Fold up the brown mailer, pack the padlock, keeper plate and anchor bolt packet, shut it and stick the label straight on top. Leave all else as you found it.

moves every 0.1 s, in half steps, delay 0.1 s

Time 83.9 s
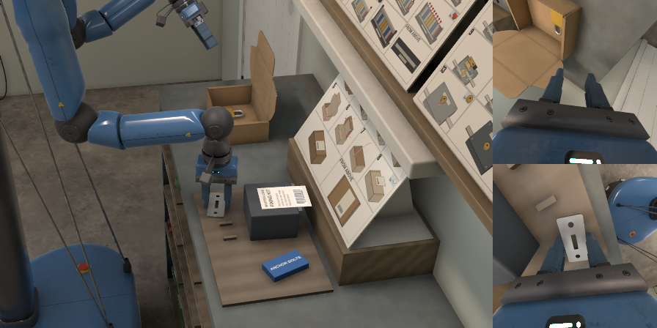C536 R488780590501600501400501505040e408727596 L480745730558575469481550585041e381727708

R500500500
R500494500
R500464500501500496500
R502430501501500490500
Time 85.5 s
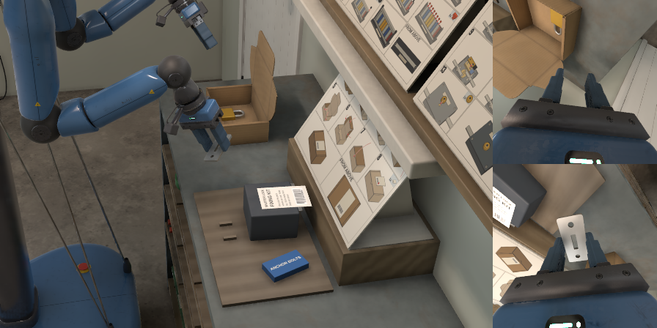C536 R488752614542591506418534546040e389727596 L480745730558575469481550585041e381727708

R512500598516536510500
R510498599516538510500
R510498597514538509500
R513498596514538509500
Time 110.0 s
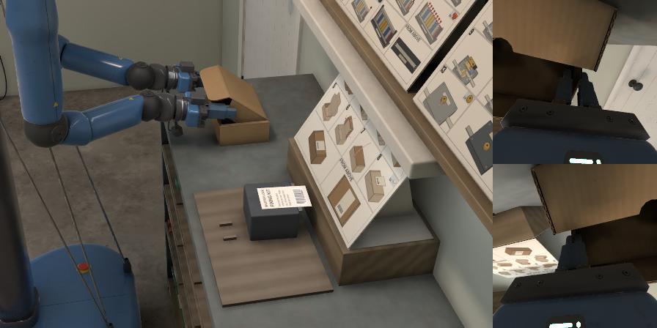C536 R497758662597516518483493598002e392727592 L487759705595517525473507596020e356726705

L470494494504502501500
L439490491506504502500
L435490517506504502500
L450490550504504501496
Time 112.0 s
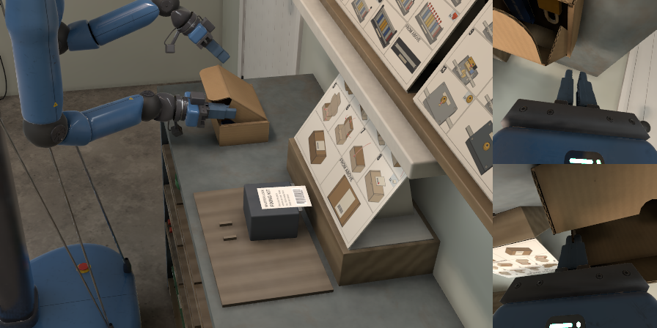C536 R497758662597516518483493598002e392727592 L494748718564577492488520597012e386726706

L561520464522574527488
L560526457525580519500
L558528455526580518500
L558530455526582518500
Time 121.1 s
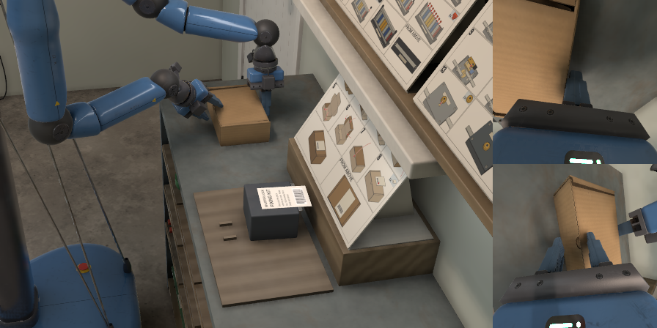C536 R482769682550566556571432516044e394727595 L519776690504598483598500522000e439697701

R496424475497500501489 L502416520495478496500
R511422470489498490500 L489404526490464492500
R523446466476494479478 L475408527486454491500
R537458462470492472500 L470410532482450496500
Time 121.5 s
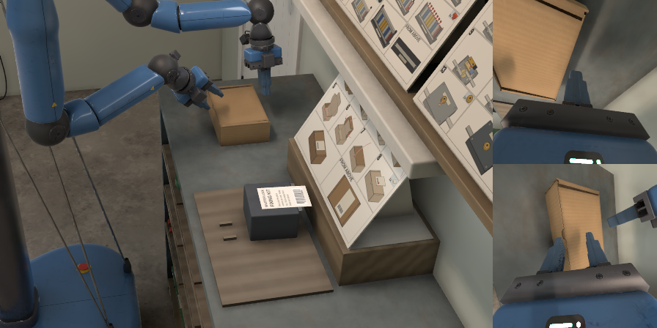C536 R484756676554567551566429524026e392727594 L516757695514597479589497546000e428708704

R547462457465490468484 L475406536480448503500
R550464454463490466500 L479402535478448507500
R551468452463490466491 L481404536480450508500
R547472451463490468500 L485436524487468506500
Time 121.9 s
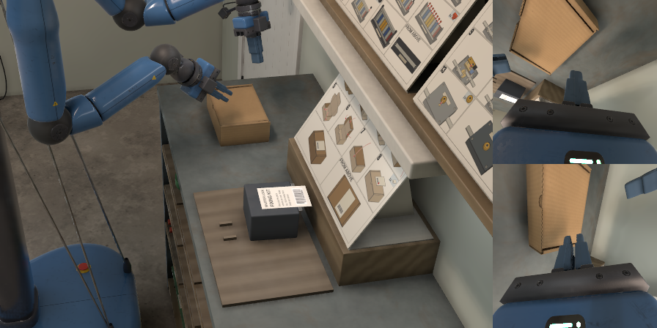C536 R493749667565565539547425546003e393727595 L512738701521594472568507573000e425710708

R545476452459490473500 L493474508495488502500
R543482450455490482500
R543488450452490492500
R543492451450490497500
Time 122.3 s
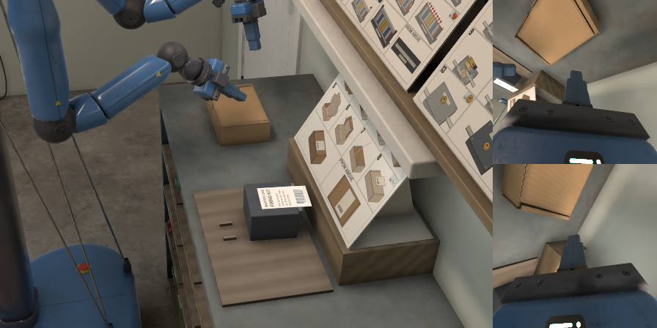C536 R503744656574563525529437572000e396728597 L510733703522593471560511579000e425710710

R540496453450490497500
R537500449450490497500
R533500448449490499500
R531498449449490499500
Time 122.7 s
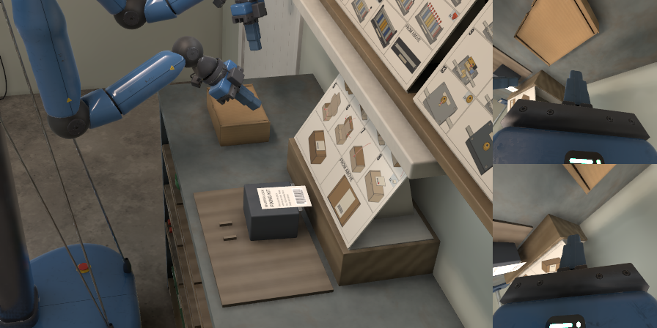C536 R513744643574568503520474594000e404727602 L510733703522593471560511579000e425710710

R531498449449492501500
R529500449448492503500
R526500450450492504500
R524498449450492504500
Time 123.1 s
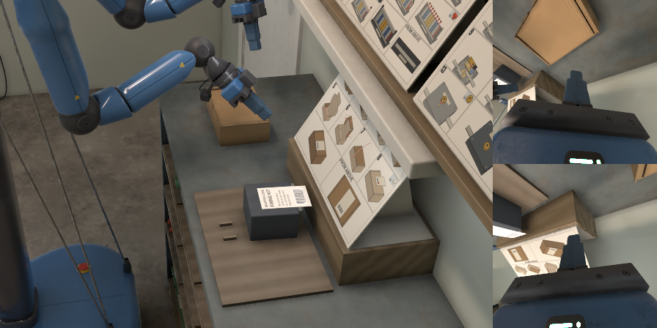C536 R520743632573565481513513598000e410726605 L510733703522593471560511579000e425710710

R522500449450492504500
R521500448450492504500
R518502449449492505500
R517504451451494512500
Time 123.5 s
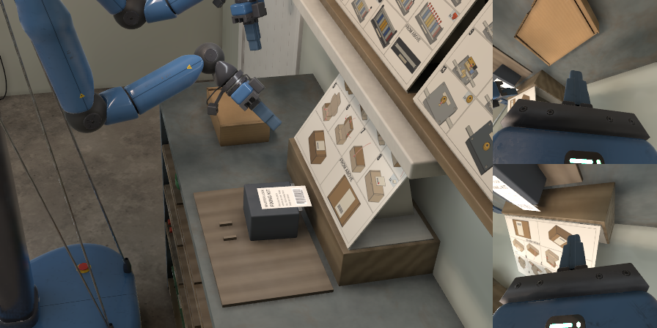C536 R525744620573557462506550586000e412726606 L510733703522593471560511579000e425710710

R517504453454498517500
R517504453455502520500
R514506454454502522500
R512506453454502522500
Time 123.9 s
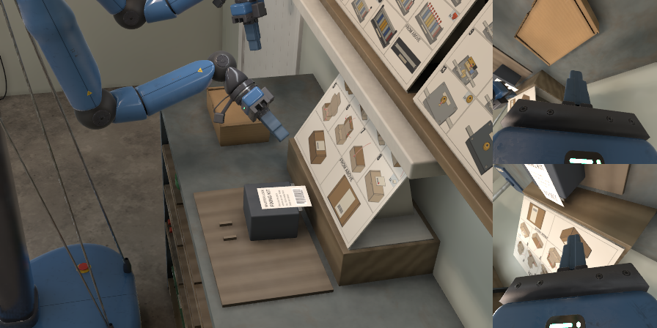C536 R528745610565550443495578563000e419724608 L510733703522593471560511579000e425710710

R510506453454500522500
R510506453454500522500
R510506455455502520500
R506504470470502513500
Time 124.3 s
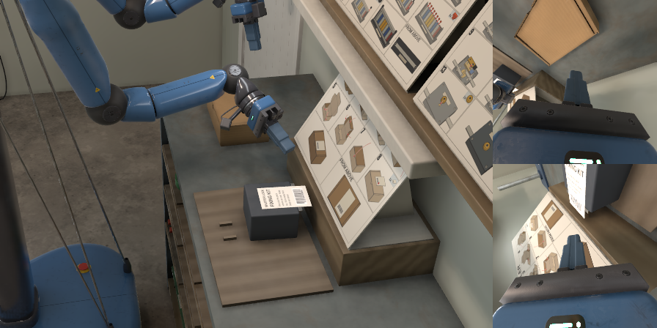C536 R531746600558539428483592536000e423723609 L510733703522593471560511579000e425710710

R503500491488500504500
hold
hold
hold
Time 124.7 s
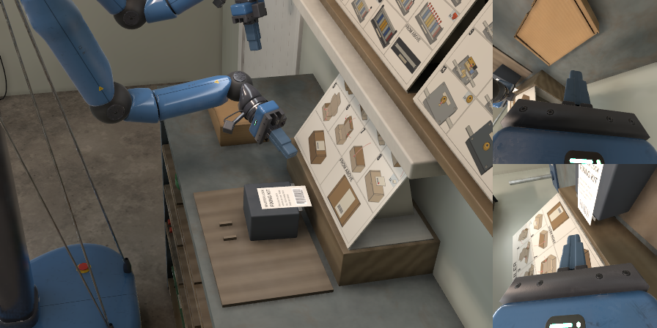C536 R531747598556534425479594527000e425722610 L510733703522593471560511579000e425710710

hold
R500502500 L500502500
R500514500e498514499 L500512500e500514500
R498528499e498532499 L500528500e500530500
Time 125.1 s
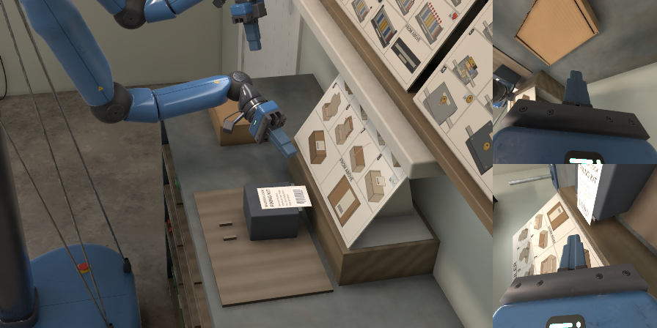C536 R531747598556534425480594527000e425722610 L510733703522593471560511579000e425710710

R498542499e498542499 L500542500e500542500
R500550500e500542500 L500550500e497544501
R502550501e502540501 L500550500e496544501
R500540500e500540500 L500542500e498540499
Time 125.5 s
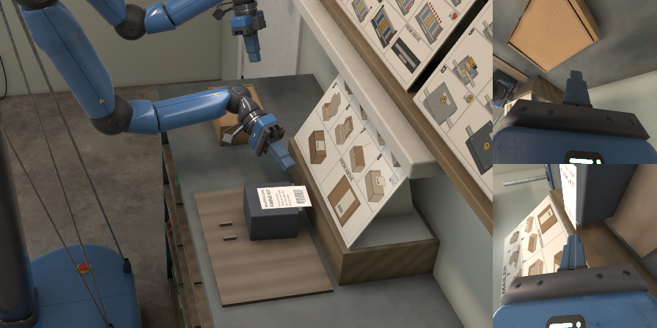C536 R531758598556534425479594527000e425730610 L510744703522593471560511579000e425718710

R498538499e500540500 L500538500e500540500
R498536499e500540500 L498536499e500540500
R500528500e500540500 L498526499e504538501
Re500524500 L500510500e504522501
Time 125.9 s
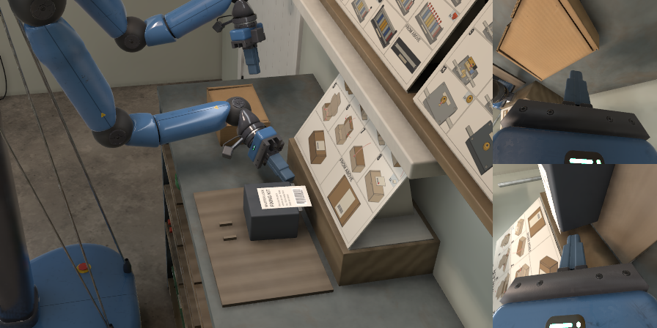C536 R531766598556534425480594527000e425739610 L510752703522593471560511579000e424727710

hold
hold
hold
hold
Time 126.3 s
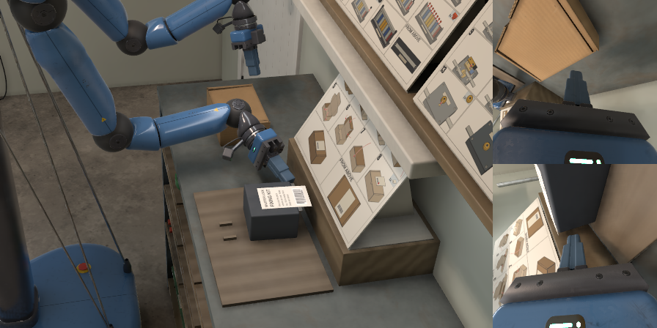C536 R531767598556534425480594527000e425742610 L510753703522593471560511579000e425730710

hold
R503502497
R505504491
R505504491
R505502491
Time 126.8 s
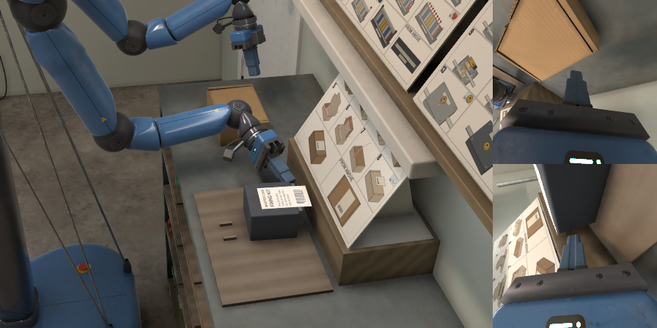C536 R532767597556534425479594527000e426742610 L511753703522593471560511579000e425730710

R505502491
R507504492
R507504492
R505504491
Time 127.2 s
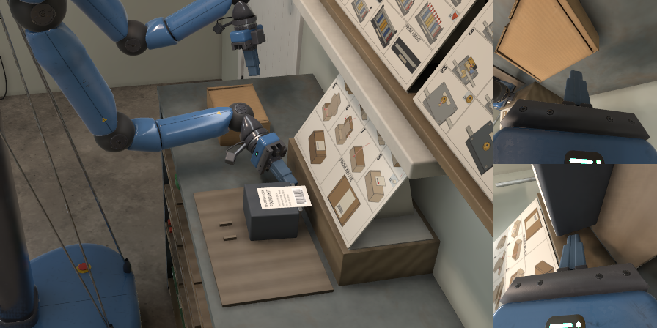C536 R533768595556534425480594527000e426741610 L510753703522593471560511579000e425730710

R505504491
R505502491502500501500
R505502491
R503504491
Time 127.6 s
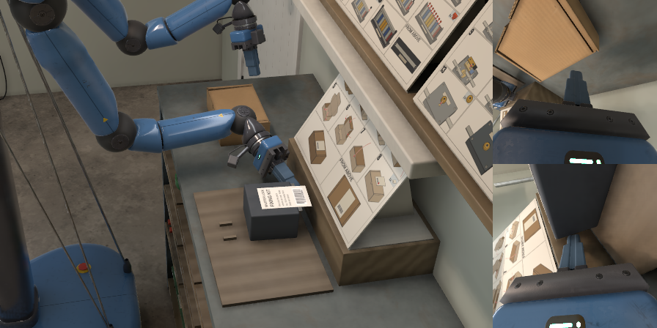C536 R535769593556535425479594528000e427741609 L511753703522593471560511579000e425730710

R500506489500502500500
R494504494500504500500
R489502496500504500500
R484502497500504500500
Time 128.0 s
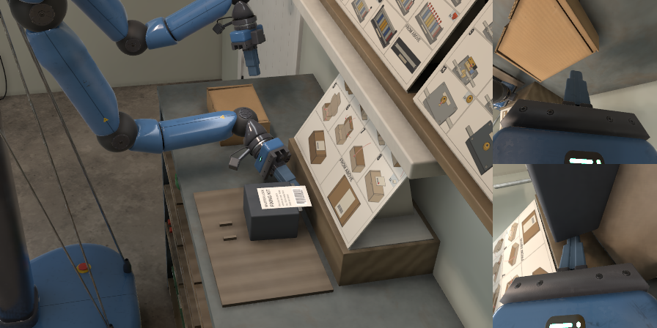C536 R535769592555535424480594528000e428741609 L511753704522593471560511579000e425730710

R480502497499506502500
R478502496499506502500
R478500496500506500500
R478500496500506500500
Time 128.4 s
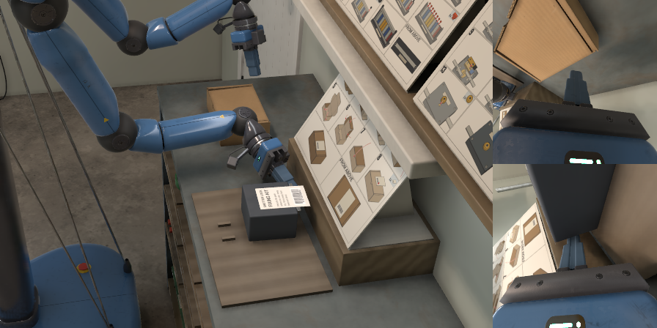C536 R533770592553535423480594528000e427741609 L511753704522593471560511579000e425730710

R482500498500506500500
R482500498500506500500
R484500498500506500500
R484500498
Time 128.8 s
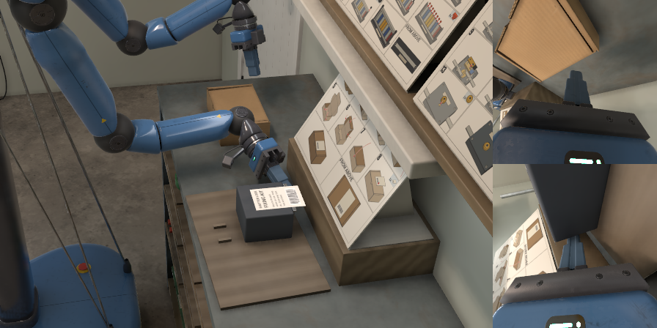C536 R530770591551534421482594529000e426742609 L511753703522593471560511579000e425730710

R482500498499504502500
R479500499499506502500
R481500500500506500500
R481500500500506500500
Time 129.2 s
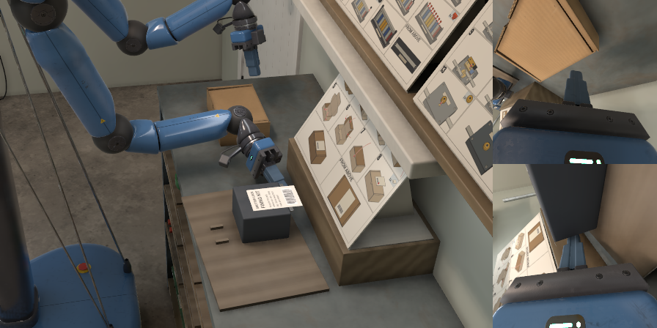C536 R527770591548535420482594530000e425742609 L511753703522593471560511579000e425730710

R483500500500506500500
R484500498
R485500499500504500500
hold
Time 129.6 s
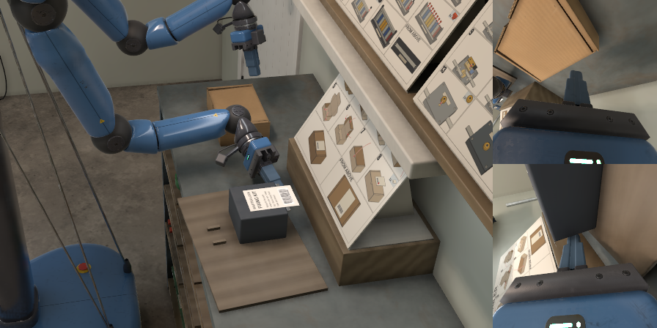C536 R525770592547535419483594530000e424742609 L511753704522593471560511579000e425730710

hold
hold
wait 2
L496498501
hold
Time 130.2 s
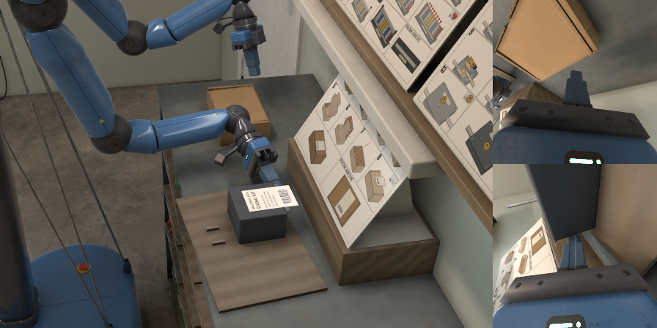C536 R525770592546534418483594530000e424742609 L511753704522593471560511579000e425730710

hold
hold
R484490520
R479476541502502501513
R489452538508508496500
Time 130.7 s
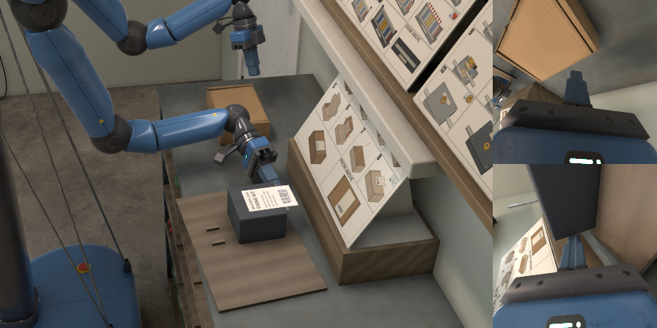C536 R524769593546535418483594530000e423742609 L510753703522593471560511579000e425730710

R503430520515514493530
R517418506522516491500
R522418497522516491500
R514448496513512494500 L501500498
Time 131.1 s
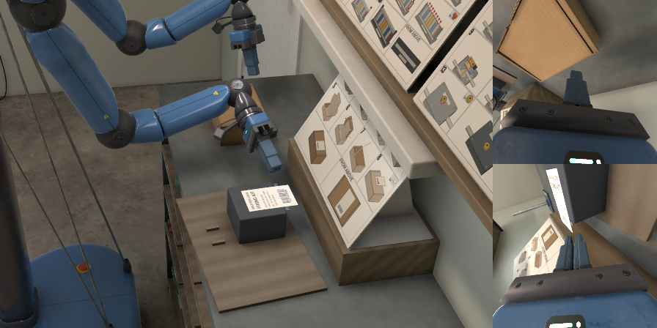C536 R524753599540543419492590544021e430739613 L510753704522593471560511579000e425730710

hold
R498498499500500500500
hold
hold
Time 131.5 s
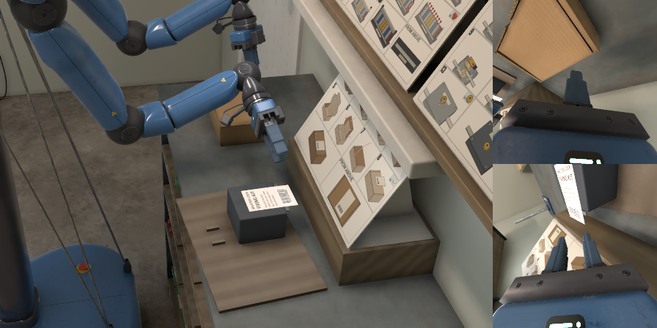C536 R525749598538546419495588547030e432739613 L510753703522593471560511579000e425730710

hold
hold
hold
L500500500
hold
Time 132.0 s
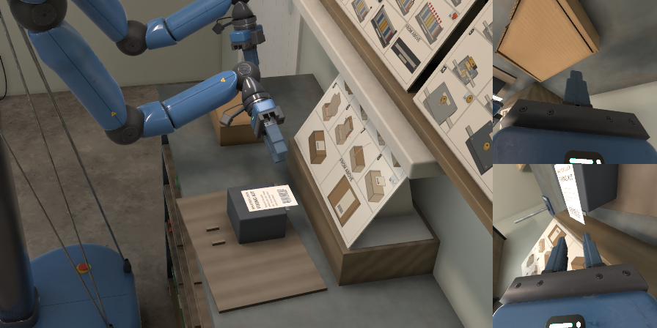C536 R525749598538545419495588547030e432739613 L510753703522593471560511579000e425730710

hold
R503522486478502496500
R508544471457504491500
R509548467452502492500
R510540465458502492497
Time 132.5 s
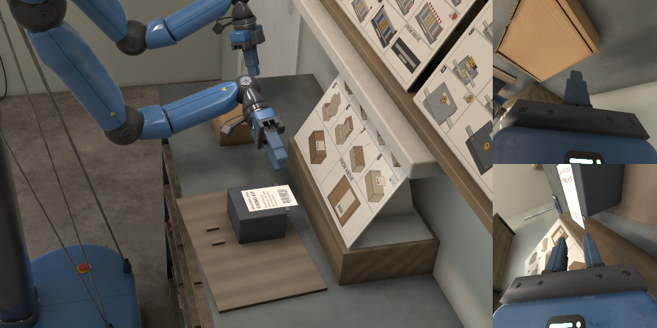C536 R526754595538530412498595532030e431739613 L510753704522593471560511579000e425730710

R511526464471502492500
R513512462481500493500
R514506460485500495500
R513506462487502495473
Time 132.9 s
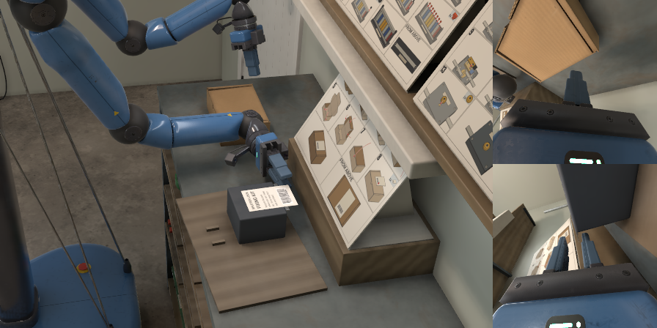C536 R529760587537506407504600508027e435737613 L510753704522593471560511579000e425730710

R508504477
hold
hold
R500496500501500496500
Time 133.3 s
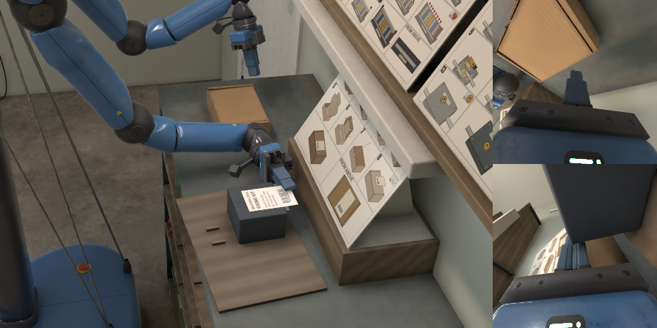C536 R531761582537500407507600502004e437736611 L510753704522593471560511579000e425730710

R498490499505500479500
R494480498510500459500
R489470496512500453500
R485460495512500453500
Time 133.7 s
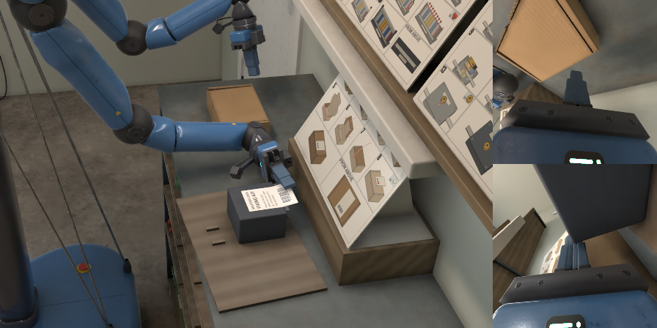C536 R530758582536497407527596508004e435737611 L510753704522593471560511579000e425730710

R481448493510500459500 L500498500
R479442495509500467500
R482430502506500477500
R487422512505498487500
